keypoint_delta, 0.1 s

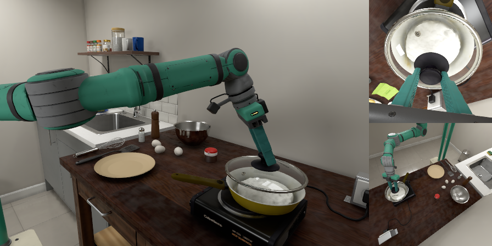R 237 250 605, 44 90 0, 0 0 100, 44. Camera 459, 1 25 97, 100 -2 0

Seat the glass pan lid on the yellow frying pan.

R502512499500500511500500491
